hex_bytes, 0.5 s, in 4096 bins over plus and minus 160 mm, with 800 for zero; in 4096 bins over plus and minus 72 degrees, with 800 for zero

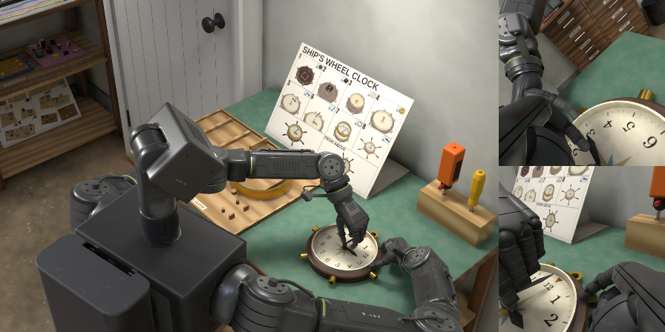R 308 1221 1160, -60 74 30, 44 -1 90, 39, tips 16 4 104, 15 76 106, 5 37 61, -8 34 54, -17 33 49. L 235 1199 1188, 0 100 0, -65 0 76, 8, tips 13 -25 105, 13 -54 105, 6 -37 62, -8 -34 55, -18 -33 50. Base. Camera 2054, 0 63 78, 100 1 0

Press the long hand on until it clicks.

80080080080080080080B8008008008008008008008008008008008008008008008027FC829800800800E65800800800800800800800800800800800800800800800800800800
